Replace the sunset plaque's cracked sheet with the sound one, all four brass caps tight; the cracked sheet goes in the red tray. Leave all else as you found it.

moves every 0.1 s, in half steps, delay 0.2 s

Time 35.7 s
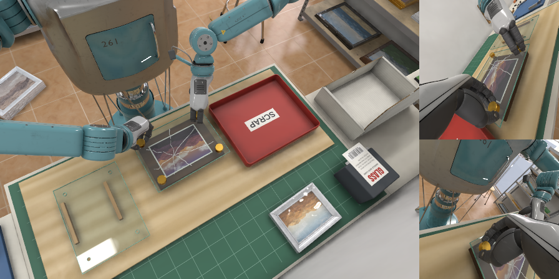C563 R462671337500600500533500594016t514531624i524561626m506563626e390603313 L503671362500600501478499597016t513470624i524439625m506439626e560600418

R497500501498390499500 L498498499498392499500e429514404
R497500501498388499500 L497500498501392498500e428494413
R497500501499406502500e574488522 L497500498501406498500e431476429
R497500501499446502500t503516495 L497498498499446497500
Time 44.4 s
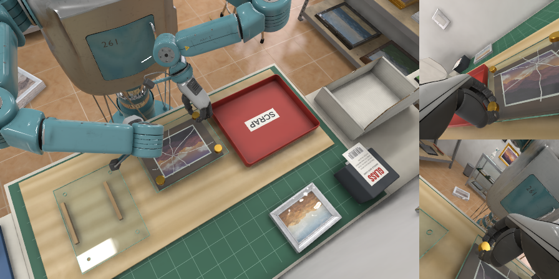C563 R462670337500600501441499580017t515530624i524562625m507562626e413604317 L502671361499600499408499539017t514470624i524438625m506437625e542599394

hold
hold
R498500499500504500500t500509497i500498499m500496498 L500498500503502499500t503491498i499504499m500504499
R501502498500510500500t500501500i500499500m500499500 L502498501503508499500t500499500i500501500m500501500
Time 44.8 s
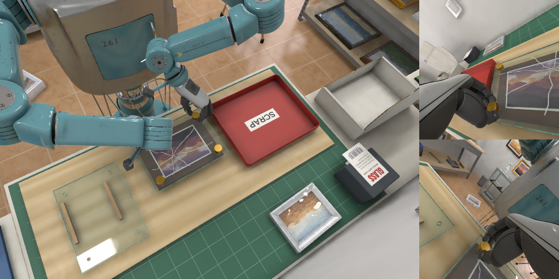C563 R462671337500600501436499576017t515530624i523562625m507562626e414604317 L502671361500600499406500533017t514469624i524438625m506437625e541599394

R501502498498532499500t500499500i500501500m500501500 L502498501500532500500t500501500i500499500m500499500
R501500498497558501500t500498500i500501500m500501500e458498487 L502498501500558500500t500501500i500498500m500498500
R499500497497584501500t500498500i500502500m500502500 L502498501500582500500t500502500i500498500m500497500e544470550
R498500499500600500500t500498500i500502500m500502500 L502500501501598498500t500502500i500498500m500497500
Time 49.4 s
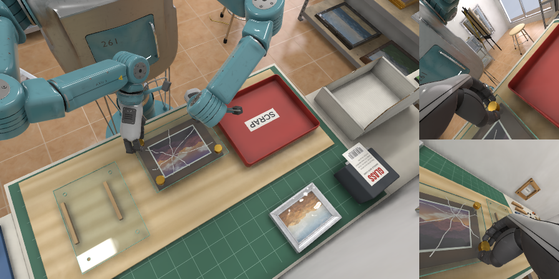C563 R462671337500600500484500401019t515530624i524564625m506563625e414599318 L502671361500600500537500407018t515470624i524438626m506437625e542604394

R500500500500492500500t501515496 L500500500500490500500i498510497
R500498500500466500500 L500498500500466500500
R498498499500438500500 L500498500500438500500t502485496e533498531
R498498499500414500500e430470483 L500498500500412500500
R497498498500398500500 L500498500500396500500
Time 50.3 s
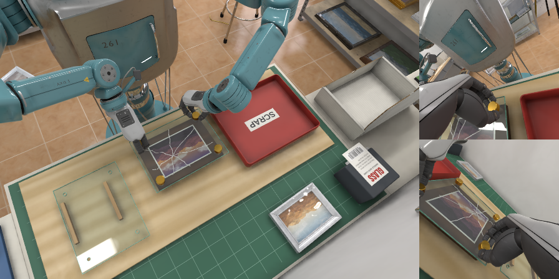C563 R462671337499600500566500425017t517531624i524564625m506562625e390592314 L502671361501600500596499471017t515470624i524438626m506438625e557602412

R498498499503410499500t498514496e443480511 L497496498499406502500t502484495m500507497e518454552
R498498499503420499500 L497498498499416502500
R500498500501440498500 L497498498499436502500
R500498500501462498500e512472508 L497496498499460502500e488450500
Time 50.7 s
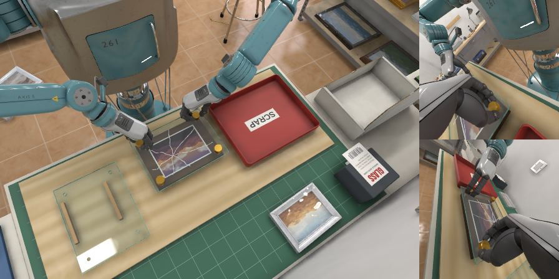C563 R461671337499600500599501484017t516532624i524564625m505563626e378586316 L502671361501600500591499541017t515470624i524438626m506439625e561593424

R500498500501474498500e527456513 L497496498500472500500
R499500502502476501500e541442517 L497498498500476500500
R500498500500478500500e540446519 L499498497500476500500
R500498500500478500500e519480508 L499496497500476500500e485470493
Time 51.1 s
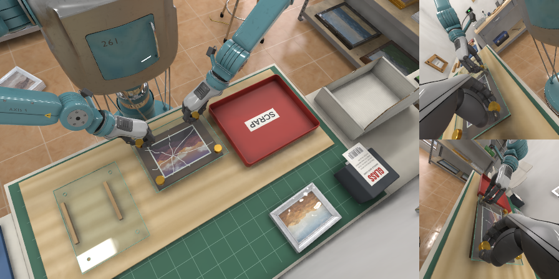C563 R461671337500600500599500513017t515531624i523563625m505563626e384577319 L502671361501600500575499566017t515471624i524439625m506439625e558584423

R500498500500478500500 L498498499500476500500
R502500501500474500500 L498500499500474500500m500506498
R502500501500458500500e449600472 L498498499500462500500e531562525
R499498502500440500500e457614475 L498498499500444500500
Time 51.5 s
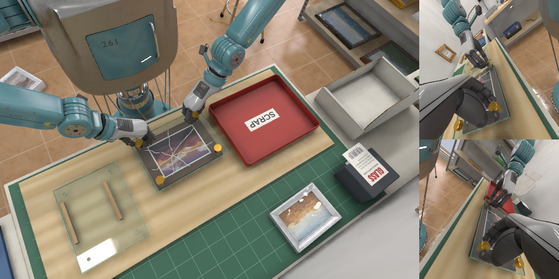C563 R461670337499600500596500528017t514531624i523563625m505563626e383579318 L502671361501600500563499578017t515471624i524439625m506439625e558582423

R497498501500428500500 L499498497500430500500
R496500500500414500500 L500498496498416499500
R497500501500400500500 L500498496498404499500
R497500501503392499500e578534493 L499498497497396501500e473534428
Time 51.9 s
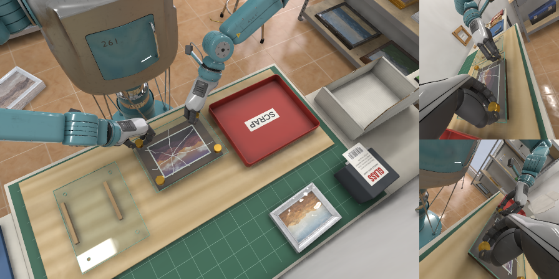C563 R461670337499600500575501566017t514530624i523563625m505562626e380599314 L502671362500600501526499596017t514471624i524439625m506439625e562595424

R497500501503390499500t502515495 L499498497498394499500
R497500501500390500500e597510505 L499498497498392499500e438514400
R497500501499390502500 L499498497499390497500t505483495
R497500501499390502500e593496518 L497500498499390497500e424506411
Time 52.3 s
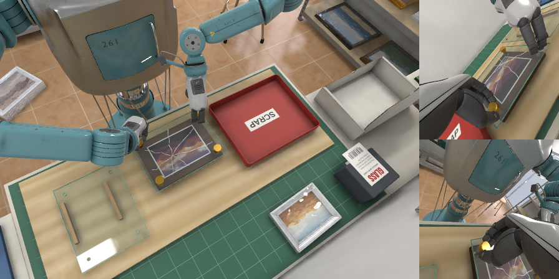C563 R461670336500600501508499600017t514530624i523562625m505562626e398604313 L502671361499600501455499589017t513471624i524439625m506439625e554601408

R499502502500400500500e580486521 L496500500501400498500e425480425
R497500501497438501500 L497498501499438497500
R497500501497476501500 L497498501501476498500e476488482
hold
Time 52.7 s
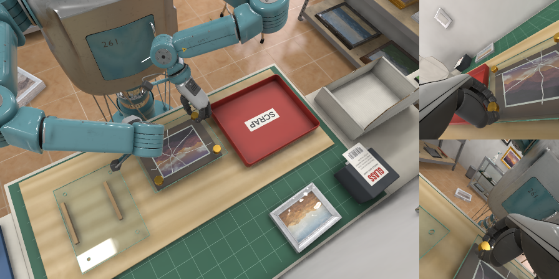C563 R461670337500600501439499580017t516530624i523562625m505561625e413603317 L501671361499600499407500537017t514470624i524439625m506438626e542600394

L500498500501498498500
hold
Rt500515495i499496499m500494497
R498500499497502501500t500507498i500498499m500497498 L499498502501502498500t501492498i499504499m500504499
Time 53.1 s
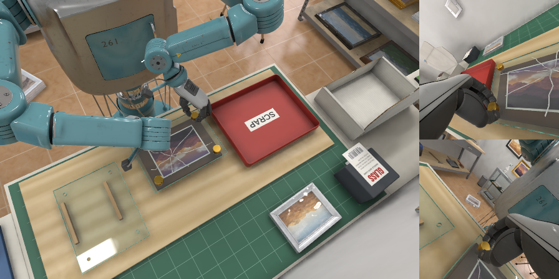C563 R461670337500600501436499577017t516530624i523562625m505561625e413603317 L501671361500600499405500533016t516470624i524439625m506438626e541599393

R500500500497504501500t500499500i501500500m500500501 L499500502500506500500t499500500i500499500m500499500
R500500500497522501500i500501500m500501500 L501500503500522500500t500501500
R499500497498548499500t500499500i500502500m500502500 L501498503500546500500t500502500i500499500m500498500
R499502497498574499500t500498500i499503500m500502499e446498484 L501498503502572501500t500502500i500499500m500498500
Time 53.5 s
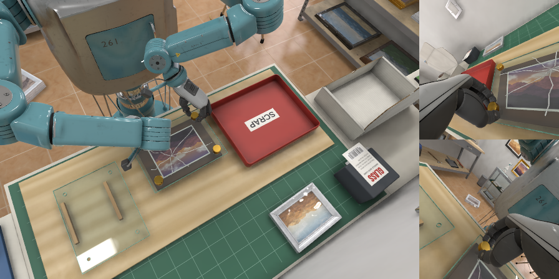C563 R461670337499600501438499578020t516528624i524563625m505562626e412603317 L501671361500600499407500536019t515471624i524438626m506437626e541598394

R498500499500594500500t500497500i500503500m500503500 L500500500502594501500t500503500i500497500m500497500e549470560
R500498500500606500500t500494500i500506500m500508500 L502500501500604500500t500506500i499491499m500493499
R498498499500608500500 L502498501500606500500t499505500
R497500501500606500500t500497500m501505500e407484497 L500500500500602500500i500495500e553478587
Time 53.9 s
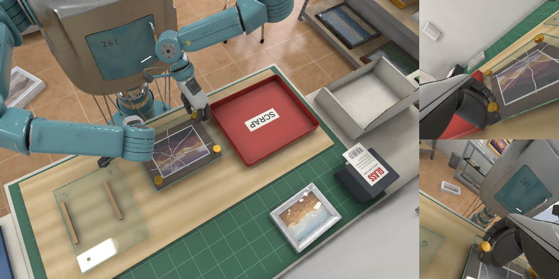C563 R461670336500600500490500599025t515526624i523566625m506566625e398602314 L501671361500600500440500580024t516474624i524435626m506434626e551593406

R500500500500606500500m501501500 L501498498500600500500
R500500500500600500500i500501501e431462508 L500498500502594501500m501500500e529490569
R502498501501590498500 L500500500502586501500
R502498501499578497500e480436513 L501500498501576503500e500474519
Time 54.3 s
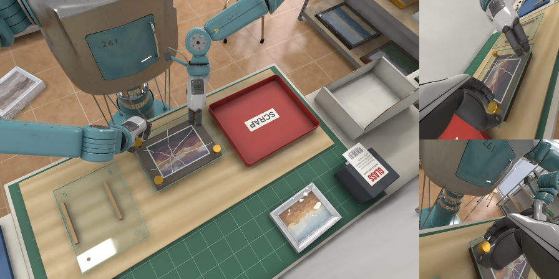C563 R461671336499600500562501578034t515522624i524571625m506572625e381597314 L501670361501600500509500600034t515478624i524428625m506428625e560589422

R502498501501556498500 L500498496499554502500
R502498501500538500500 L498498499499536502500
R501500498500530500500 L499500502500528500500
R500500500500526500500e517458511 L500500500500528500500
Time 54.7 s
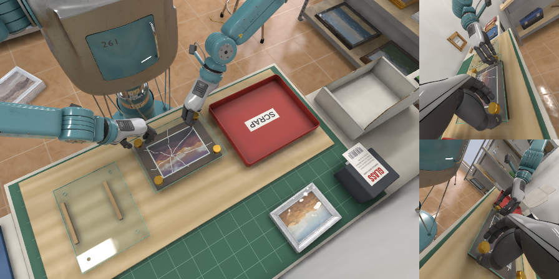C563 R461670337500600500592500540035t515522624i524572626m507572625e379585316 L501670361500600500554500584034t515478624i524429625m507429625e559583424

R499500502502526501500e510476507 L502500501500526500500e469456475
R499500502502526501500 L502500497500526500500
R501500503500532500500 L499502497500532500500
R502502501500546500500e481526492 L499502502500548500500e549608527
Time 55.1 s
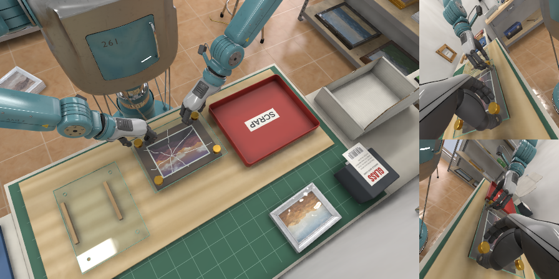C563 R461670337499600500598501521035t515522624i524572626m507572625e381580318 L501670361500600500569500572034t515478624i524429625m507429625e554577420

R502500497500560500500e460588484 L501500503500562500500e539616521
R502498497500572500500 L503500502500576500500
R495500492498588499500 L500500500500590500500
R499500497498596499500e558534488 L500500500500602500500e474538438
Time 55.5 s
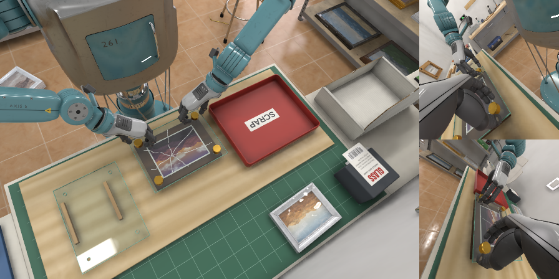C563 R461670337499600501599501486035t515522624i524572626m507572625e375595315 L502671361500600500590500543034t515478624i524429625m507429625e561597423

R502500501498602499500 L502500501500608500500
R501500503499604502500e609520494 L501500498500608500500e451516418
R499502502499606502500e621510504 L500502500500608500500
R499502502499608502500 L500502500500610500500
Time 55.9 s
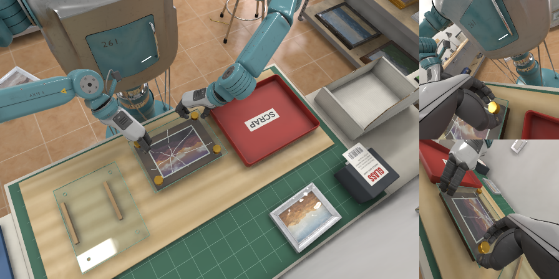C563 R461670337500600501567500426035t515522624i524572626m507572625e390601313 L502670361500600500596500472034t515478624i524429625m507429625e555604408

R501502503499610502500e612496522 L500502500499610497500e436494430
R499502502499590502500e591472525 L501500498499590497500e445482445
R500500500498548503500 L501500498499548497500
L502502501
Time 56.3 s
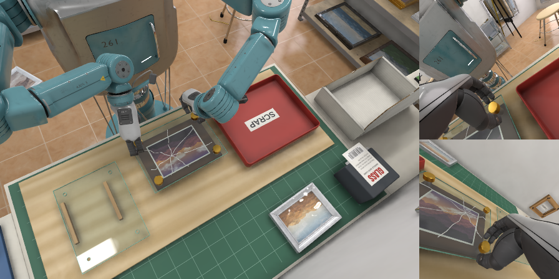C563 R461670337501600501497501400035t515522624i524572626m507572625e412600317 L501670361499600500549500413034t515478624i524429625m507429625e543603395

hold
R500500500500500500500
L500500500500500500500
hold
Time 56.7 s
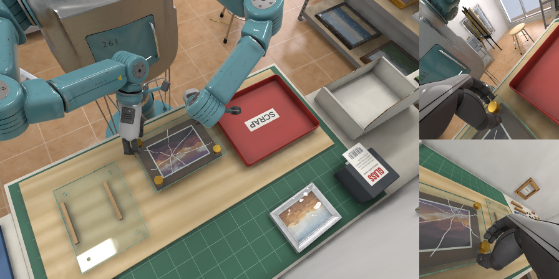C563 R461671337500600500484500401035t515522624i524572626m507572625e414600317 L502671361500600500537500407034t515478624i524429625m507429625e542603394

Rt500502500i500496500m500497500 Lt500498500i500503500m500502500
Rt500505500i500494500m500495500 Lt500495500i500505500m500505500
Ri500494500m500495500 Li500506500
Rt500504500i500493500m500495500 Lt500496500i500506500m500505500
Rt500504500i500493500m500495500 Lt500496500i500506500m500505500
Rt500504500i500498499m500495500 Lt500496500i500506500m500505500
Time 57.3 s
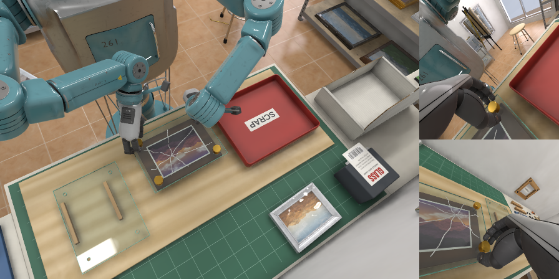C563 R461671337500600500484500401025t515526624i524566626m506567625e414600317 L501671361500600500537500407025t515474624i524434626m507433625e542603394

Rt500504500m500499500 Lt500496500i500501500m500505500
R499500502t500501500i500495499m500498499 Lt500499499i499503499m500501499
Rt500507498i499491499m500495498 Lt501492498i499506498m499504498
Rt501511497i498489498m499493497 Lt501486496i498509497m499506497
